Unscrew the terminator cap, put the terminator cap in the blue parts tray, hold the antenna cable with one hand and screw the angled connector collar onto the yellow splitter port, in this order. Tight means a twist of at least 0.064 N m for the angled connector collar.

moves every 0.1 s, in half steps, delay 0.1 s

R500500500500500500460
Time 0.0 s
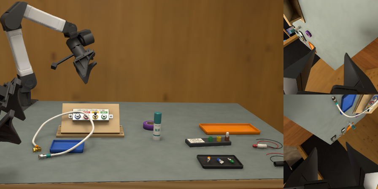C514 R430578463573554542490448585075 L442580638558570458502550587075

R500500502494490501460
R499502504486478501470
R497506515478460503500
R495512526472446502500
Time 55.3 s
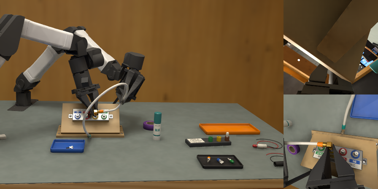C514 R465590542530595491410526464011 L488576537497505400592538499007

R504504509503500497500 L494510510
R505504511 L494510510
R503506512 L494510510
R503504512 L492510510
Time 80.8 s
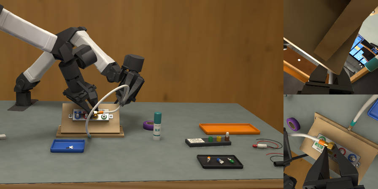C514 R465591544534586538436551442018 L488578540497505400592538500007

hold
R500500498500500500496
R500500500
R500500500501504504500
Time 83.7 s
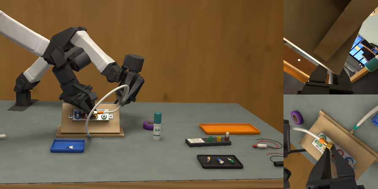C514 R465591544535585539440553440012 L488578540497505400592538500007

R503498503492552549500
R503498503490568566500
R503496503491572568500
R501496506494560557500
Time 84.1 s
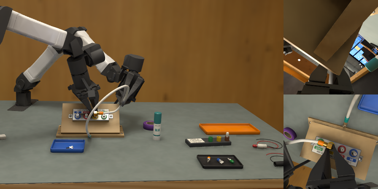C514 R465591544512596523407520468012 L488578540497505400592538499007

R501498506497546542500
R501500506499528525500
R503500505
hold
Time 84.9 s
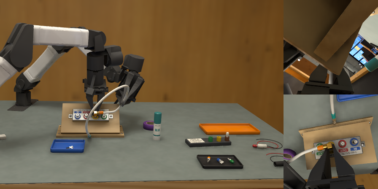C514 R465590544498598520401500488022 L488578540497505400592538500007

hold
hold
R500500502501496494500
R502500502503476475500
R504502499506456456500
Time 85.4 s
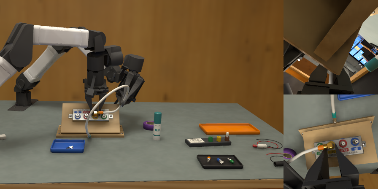C514 R465591544500598521401503486022 L488578540497505400592538500007

R502502500508442443500
R500502498507440441500
R499502494507440441500
R496502493506444445496
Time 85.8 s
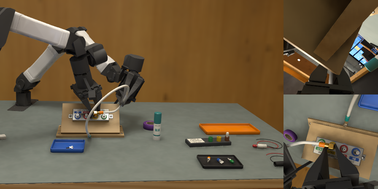C514 R466591544525592531420538454022 L488578540497505400592538500007

R495500495504462464500
R498500498500482484496
hold
R500500498500500500496
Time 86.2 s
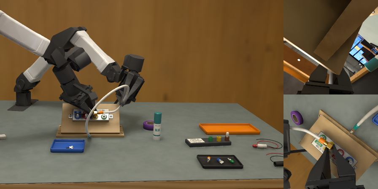C514 R465591544536585540441553440014 L488578540497505400592538500007

hold
R500498500499506504500
R503498503496528528500
R507498503493554553497
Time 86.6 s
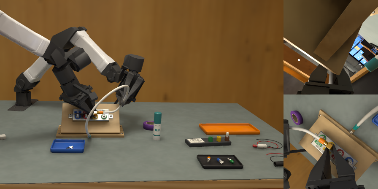C514 R465591544532587537434548443012 L488578540497505400592538500007

R507498503490570566500
R505498505490570566500
R505498505494560555500
R507500503496544538510
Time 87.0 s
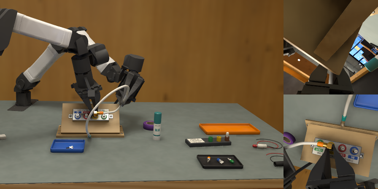C514 R465591544508597522405513473012 L488578540497505400592538500007

R507500503500524520500
hold
R502500502500502502500
R502502502499496494500
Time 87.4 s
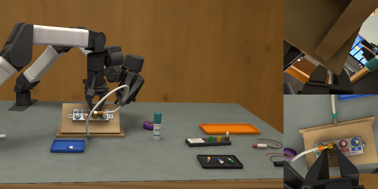C514 R465591544498598521401500488022 L488578540497505400592538500007

R500500502503476475500
R500500500504456456500
R498500498506444443500
R499502496507440441500
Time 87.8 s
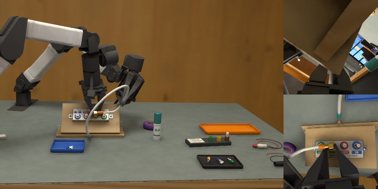C514 R466591545512596524407519470022 L488578540497505400592538500007

R497502495507438441500
R496502493506444445496
R497500495504464462500
R497500497500484484496
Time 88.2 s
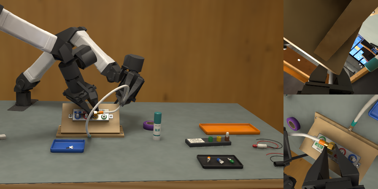C514 R465591544534586538437551442018 L488578540497505400592538500007

R500500498499496496496
R500500498500498500496
R500498500500500500496
R500498500
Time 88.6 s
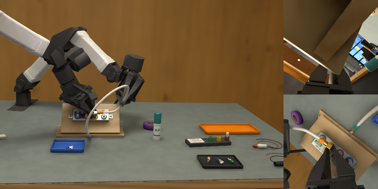C514 R465591544536585540441553440012 L488578540497505400592538500007

R500498498500500500497
R502498500499506506500
R502498502496530528500
R507498503493554551500
R507498503490568564500
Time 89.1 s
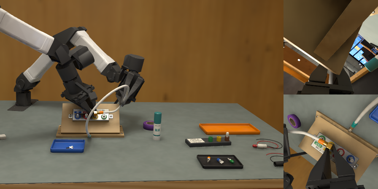C514 R465591544526591532423540450012 L488578540497505400592538500007

R505498505490568566500
R505498503494560555500
R505500503497544540510
R507502503499524521500
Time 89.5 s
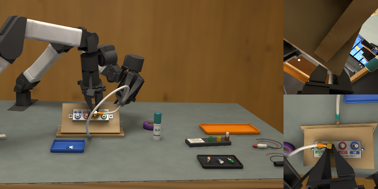C514 R465591544500598521401504483016 L488578540497505400592538500007

hold
R502500502
R502500502501496494500
R500500502503478477500
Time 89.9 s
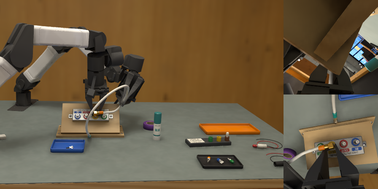C514 R465591544499598521401501487022 L488578540497505400592538500007

R498500500506456456500
R498500498508442443500
R499502496507438439500
R499502494507440441500
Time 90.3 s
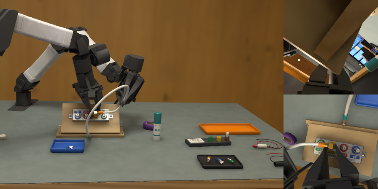C514 R466591545522593529416534457022 L488578540497505400592538500007

R498502492506444445496
R497500495502464465500
R497500497500484484496
hold
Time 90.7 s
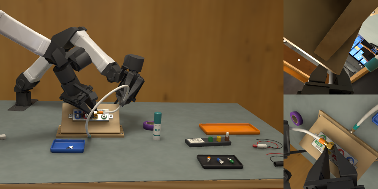C514 R465591544536584540441553440014 L488578540497505400592538500007

R500502498500500500496
R500500500500500500500
R500500500500500500497
hold
R500500500499506506500
R502498502496528528497
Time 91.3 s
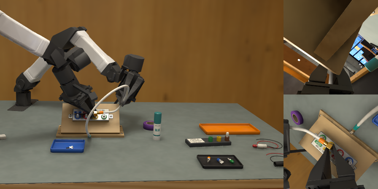C514 R465591544536585540440553440012 L488578540497505400592538500007

R505498503493554553500
R507498503490570566500
R505498505490570566500
R505498505493558553500
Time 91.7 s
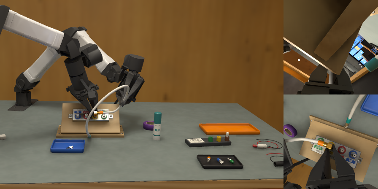C514 R465591544515596525410524464012 L488578540497505400592538500007

R505500505497544540510
R507502503500524520500
R504502501502510508500
R502500502
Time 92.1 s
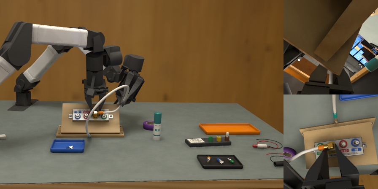C514 R465591544498598521401501488022 L488578540497505400592538500007

R502500502501496496500
R500500502503476475500
R498500500504456456500
R498500498506444443500
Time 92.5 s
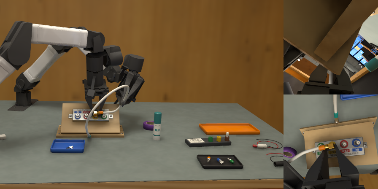C514 R465591545509597524404515475022 L488578540497505400592538500007

R499500496507440441500
R499502494507438439500
R497502495506444445496
R495500495502464465500
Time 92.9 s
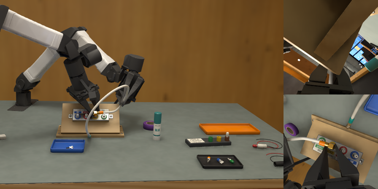C514 R466591544531588535429546447022 L488578540497505400592538500007

R498500498501484485496
R500500498499496496496
R500500498500498498496
R500498498500500500496
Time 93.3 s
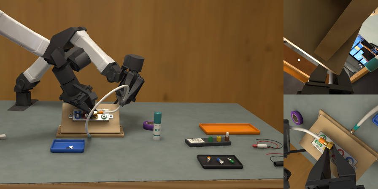C514 R465591544536584540441553440012 L488578540497505400592538500007

hold
R500498500500500500500
R502498500499506506497
R504498501496530528500
R505496505493554551500
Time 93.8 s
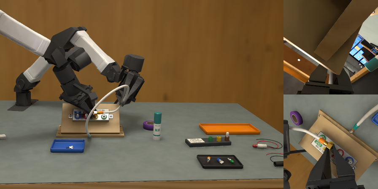C514 R465591544532587537434548443012 L488578540497505400592538500007

R507498503490570566500
R507498505492570565500
R505498505494558555500
R505500505497542540500
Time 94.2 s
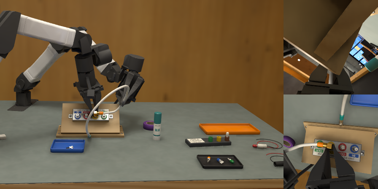C514 R465591544505598521403510477012 L488578540497505400592538500007

R507500503499524521500
hold
R507502503502504500500
hold
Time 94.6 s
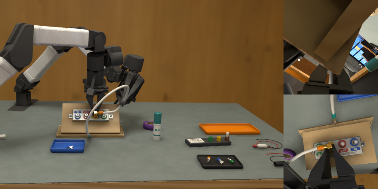C514 R465591544497598520401500488012 L488578540497505400592538500007

hold
R507502503502500498510
hold
hold
